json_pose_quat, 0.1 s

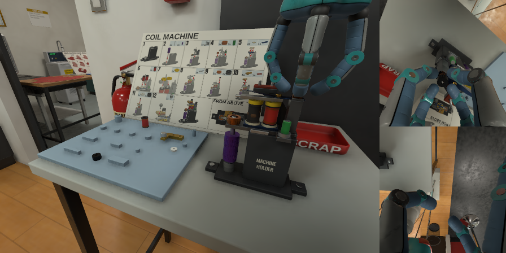R 403 -251 252, 0 0 -100, -69 -73 0, 27, tips 0 -20 111, 94 0 110, 0 20 111, -94 0 110. L 431 -16 171, -1 -1 -100, -98 17 1, 22, tips 0 18 123, 18 0 123, 0 -18 123, -18 0 123. Base. Head 22 24. Camera 162 35 213, 85 34 -41, 37 -93 0
{"right": {"position": [0.403, -0.251, 0.252], "rotation": [0.002, 0.929, -0.370, -0.001], "gripper": 0.027, "thumb": [0.000, -0.020, 0.111], "index": [0.094, 0.000, 0.110], "middle": [0.000, 0.020, 0.111], "ring": [-0.094, 0.000, 0.110]}, "left": {"position": [0.431, -0.016, 0.171], "rotation": [0.007, 0.643, -0.766, -0.003], "gripper": 0.022, "thumb": [0.000, 0.018, 0.123], "index": [0.018, 0.000, 0.123], "middle": [0.000, -0.018, 0.123], "ring": [-0.018, 0.000, 0.123]}, "base": [0.000, 0.000, 0.000], "head": [0.384, 0.420]}

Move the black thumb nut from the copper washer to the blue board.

{"right": {"index": [0.097, 0.000, 0.107], "middle": [0.000, 0.019, 0.111], "ring": [-0.096, 0.000, 0.108]}, "left": {"rotation": [0.008, 0.653, -0.758, -0.003], "gripper": 0.016, "thumb": [0.000, 0.013, 0.123], "index": [0.013, 0.000, 0.123], "middle": [0.000, -0.013, 0.123], "ring": [-0.013, 0.000, 0.123]}}
